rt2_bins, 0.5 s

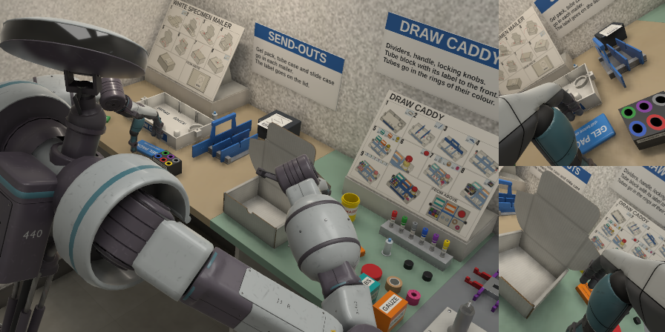R 631 -181 995, 7 1 -100, 98 16 7, 81, tips 21 7 153, 30 108 155, 6 109 154. L 622 513 905, 3 1 -100, -99 -16 -3, 93, tips 21 -1 153, 30 -115 155, 5 -115 154. Base. Camera -387 -864 1963, 62 55 -56, 70 -72 7

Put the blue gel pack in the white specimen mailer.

0 128 128 128 128 128 128 81 128 128 128 128 128 128 128 128 128 128 127 101 128 128 128 49 128 128 128 128 128 128 128 128 128 128 128 128
